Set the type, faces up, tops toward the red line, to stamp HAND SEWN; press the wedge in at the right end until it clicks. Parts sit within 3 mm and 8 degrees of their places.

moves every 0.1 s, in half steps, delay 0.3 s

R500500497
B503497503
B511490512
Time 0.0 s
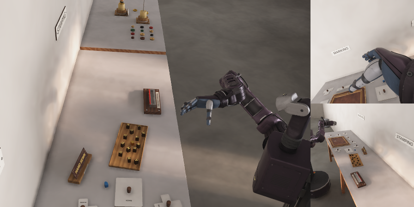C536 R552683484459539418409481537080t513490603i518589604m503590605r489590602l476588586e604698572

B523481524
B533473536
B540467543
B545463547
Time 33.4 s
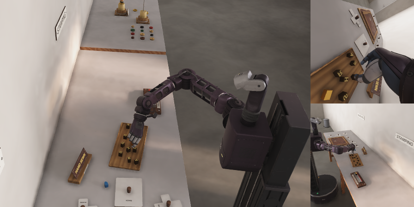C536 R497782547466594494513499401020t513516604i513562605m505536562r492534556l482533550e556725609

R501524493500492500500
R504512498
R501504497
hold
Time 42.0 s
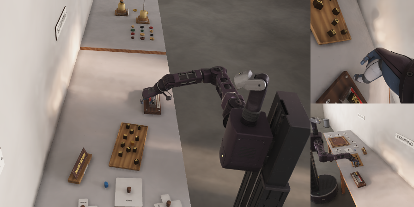C536 R511779628488593534404498472021t513516605i513563605m505537562r492534555l482533549e602726632

R458500387500464500500
R458500387501464502500
R459500389501466502500
R458500387500466500500
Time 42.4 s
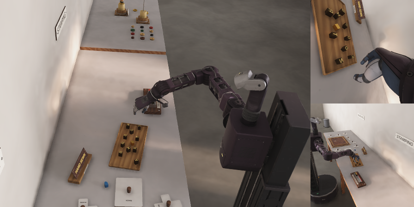C536 R501779604480593530414498449021t513516605i513563605m505537562r492534555l482533550e589726629

R459504389500468500500
R462514400500474500500
R470524414498478501500
R477534438499484503500
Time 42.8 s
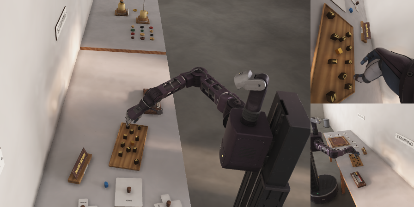C536 R492780580473593525429499429021t513516605i513563605m505537562r492534555l482533550e573726622

R486540460501488502500
R494536479500492500500e475482481
R499526489500494500500
R501510497
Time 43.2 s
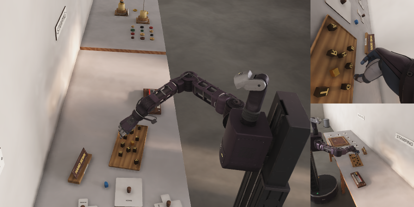C536 R486787566470593521439498421021t513516605i513563605m505537562r492534555l482533550e563730615

hold
hold
hold
hold
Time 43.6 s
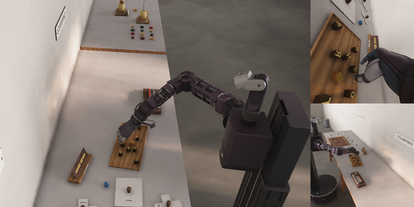C536 R486790565469593520441498419021t513516605i513563605m505537562r492534555l482533550e561727614

R501512497500494500500t500506500i500496501
R500522496500488500500
R501524497500490500500
R501520497t500505500i500494500
R501512497500498500500t500505500i500493500
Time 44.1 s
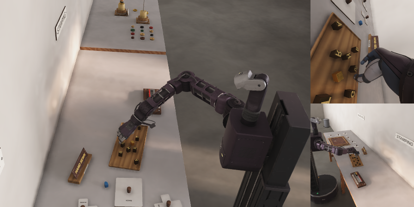C536 R486792565469593519444498417018t513518605i513561606m505537562r492534555l482533550e561728613

Ri500493500
Rt499505500i500493500
R504498498t500502499i500497499
Rt500506498i501493498m500500499
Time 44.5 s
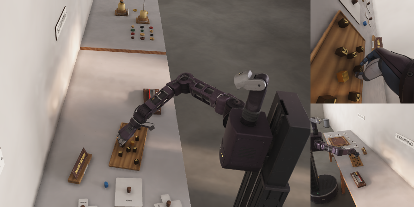C536 R486796565468593518447498415009t513524605i513555606m505537562r492534555l482533550e560729613

Rt501509497i501491497m500500497r500500497l500500498
hold
Ri501491497m500500497
Rm500500497r500500498l500500498
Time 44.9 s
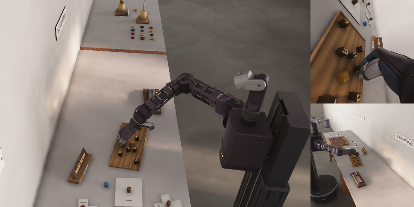C536 R486796565468593518447498415007t513525605i513552606m505537562r492534555l482533550e560729613

Rr500500498
Rm500500497r500500498l500500498
hold
R501496497m500500498r499500498l500501498
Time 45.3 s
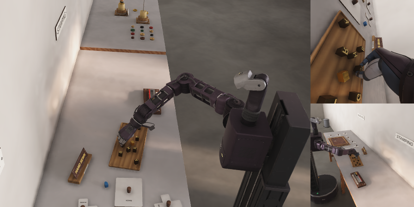C536 R486796565468593518447498415006t513526604i513552606m505537558r492534552l482533547e560729613

R501484497
R503468501
R506446512500506500500m500500499r500501499l500501499
R512430528500512500500
R525436557500518500500
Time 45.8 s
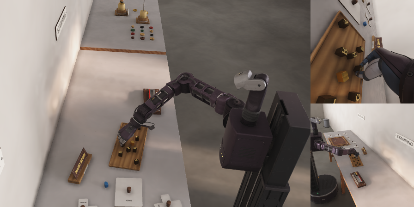C536 R486794565468593518447498415006t513526604i513552606m506537555r491534549l482534545e561728614

R536454587500524500500e571478547
R541474607500528500500e577488546
R542490609500530500500e574500539
R540498608500532500500
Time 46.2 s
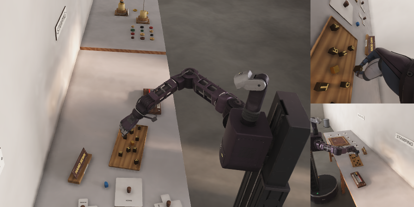C536 R489781574470593521438498421006t513526604i513552606m506537554r492535549l482535544e571722621

R540500608500532500500
R541500607500534500500
R541498607502534499500
R539498608502534499500
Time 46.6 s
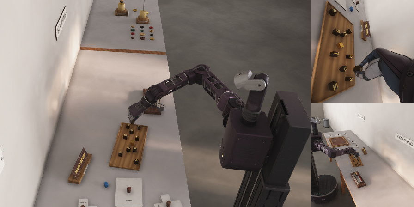C536 R498779598475593527422498437006t513526604i513552606m506537554r492535549l482535544e587723628

R539500608502534499500
R539500606502534499500
R539498608500532500500
R539498608500530500500
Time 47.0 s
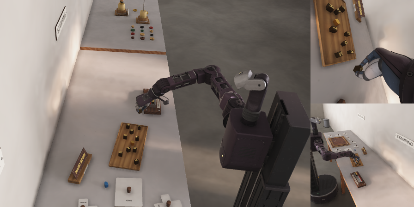C536 R507779621483593532409498458006t513526604i513552606m506537554r492535549l482535544e600725631

R539500606503528501500
R535502594503524501500
R531504583500520500500
R526510563500514500500
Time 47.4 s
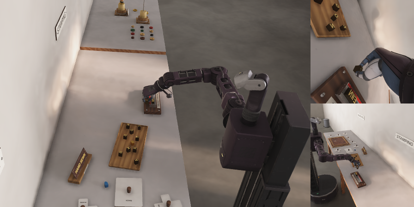C536 R515779645491593535402498480006t513526604i513552606m506537554r492535549l482535544e608727632

R520518544502510499500
R512520519
R504518498
R500510491
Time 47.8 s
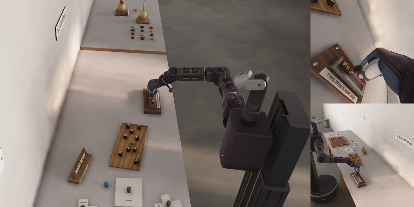C536 R522781661495593536400498493006t513526604i513552606m506537554r492535549l482535544e610727632

hold
hold
hold
hold
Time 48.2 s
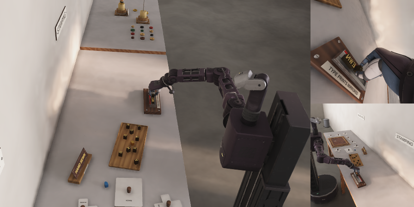C536 R523785662496593536400498494006t513526604i513552606m506537554r492535549l482535544e610727632

R499500498
R499504498500498500500
R500506496
R501508493
R501508493
R501510493
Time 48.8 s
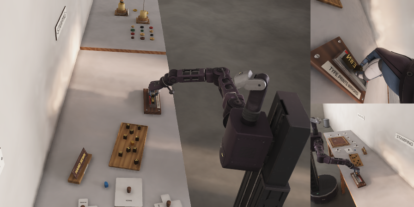C536 R523786662496593536400498494006t513526604i513552606m506537554r492535549l482535544e609728632

R499510494
R500506496
hold
hold
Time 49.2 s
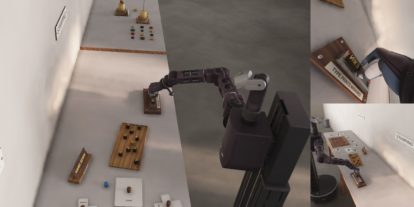C536 R523788661496593536400498493006t513526604i513552606m506537554r492535549l482535544e609728632

Rt500506498i501494498
Rt500502500i500498500
Rt500499500i500501500
R501494497t500497500i500503500
R501480497t500495500i500505500
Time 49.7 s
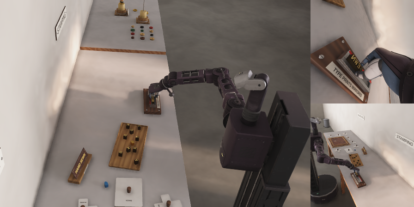C536 R523788661496593536400498493007t513525604i513552606m506537554r492535549l482535544e609728632

R498466492500498500500t500490499i500511499m500499503r500499502l500500501
R493462465500484500500t500493500i500509500m500498504r500498503l500498504
R486466438500470500500i500505500m500499506r500499505l500499503
R480476416500460500500i500501500m500500505
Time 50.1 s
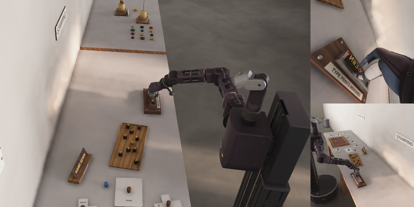C536 R522785661496593536400498493014t513520605i513558606m506537555r492535549l482535544e610727632

R476486405500452500500r500501503l500500501
R478494404500448500500r500500502l500500501
R479498410500448500500m500501501
R479500414497446499500r500500501l501499502
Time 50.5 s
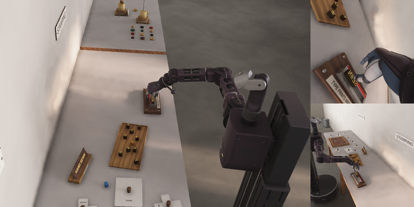C536 R518779645486593534406498466021t513516604i513563605m506536561r492534554l481534547e610727632

R480500416497446499500l501499502
R480500418500446500500l501500501
R480498421500446500500l500500501
R480498422500444500500
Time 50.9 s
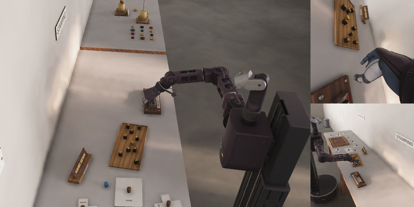C536 R513779627475593525426498433021t513516605i513563605m506537562r492534555l482533549e605727632

R480500422500444500500e446496492
R480500421500446500500e443496489
R480498422500446500500e438498484
R480498421499446498500e434500480
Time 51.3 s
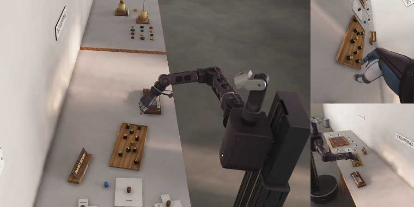C536 R509779610467593513459498409021t513516605i513563605m506537562r492534555l482533550e596727631

R479498419500446500500
R477504415500446500500
R476508413500448500500
R478516417502454499500
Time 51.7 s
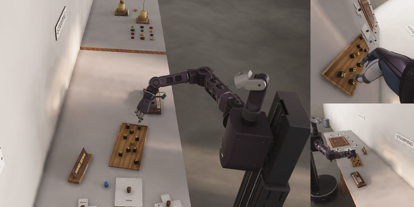C536 R504779593464593499497498400021t513516605i513563605m506537562r492534555l482533550e582726626

R481526427502460499500
R486536446500468500500
R490540463500474500500e460518466
R496534479500482500500e475514477
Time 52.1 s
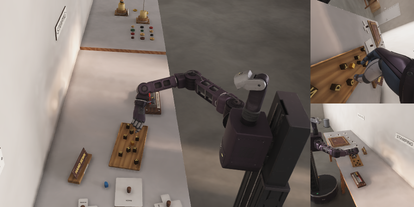C536 R499783575467594488531499405021t513516605i513563605m506537562r492534555l482533550e566730618

R500526491500490500500e486512487
R501514497500496500500
hold
hold
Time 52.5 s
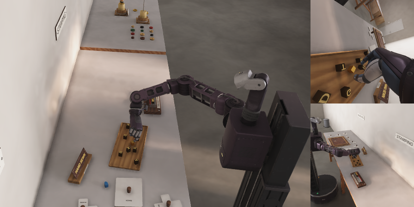C536 R498790570470594483545498411021t513516605i513563605m506537562r492534555l482533550e560733612

hold
R502498499
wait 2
R503510496t500505500i500495500
R503520496
R503522496t500505500i500495500
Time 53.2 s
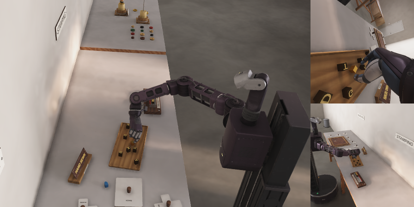C536 R498791570470594483545498411021t513516605i513563605m506537562r492534555l482533550e560733612

R501520497t500504500i500495500
R501512497t500504500i500495500
Rt500504500i500495500
Rt500504500i500495500
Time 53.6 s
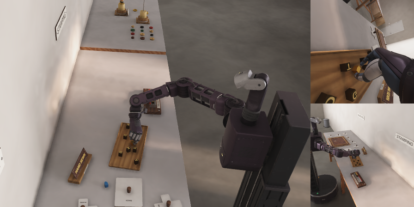C536 R498795570470594483545498411013t513521605i513557605m506537562r492534555l482533550e559736611

Rt500504500i501495500
Rt500501500i500499500
Rt500505498i501495498m500500499r500500499l500500499
Rt500508497i501492497m500500497r500500497l501500498
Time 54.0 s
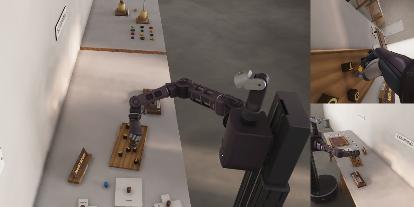C536 R498796570470594483545498411008t513524605i513553606m506537562r492534555l482533550e559736611

hold
Rt501508498i501492498m500500497l501500498
Rm500500497r500500498l500500498
Rr500500498
